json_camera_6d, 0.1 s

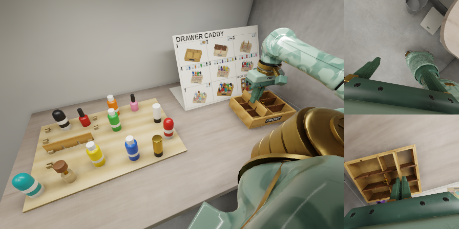R 321 -59 628, 0 74 67, -97 18 -19, 3. L -398 329 63, -1 75 67, 75 -43 50, 110. Base. Head -52 42. Camera 1284, 0 -74 -67
{"right": {"position": [0.321, -0.059, 0.628], "rotation": [0.262, 0.647, -0.716, -0.965, 0.178, -0.192], "gripper": 0.003}, "left": {"position": [-0.398, 0.329, 0.063], "rotation": [-0.659, -0.504, 0.558, 0.752, -0.435, 0.495], "gripper": 0.110}, "base": [0.000, 0.000, 0.000], "head": [-0.899, 0.733]}

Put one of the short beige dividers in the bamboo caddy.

{"right": {"position": [0.321, -0.054, 0.633], "rotation": [0.261, 0.648, -0.715, -0.965, 0.177, -0.192], "gripper": 0.000}, "left": {"position": [-0.398, 0.330, 0.063], "rotation": [-0.659, -0.504, 0.558, 0.752, -0.435, 0.495], "gripper": 0.110}, "base": [0.000, 0.000, 0.000], "head": [-0.899, 0.733]}
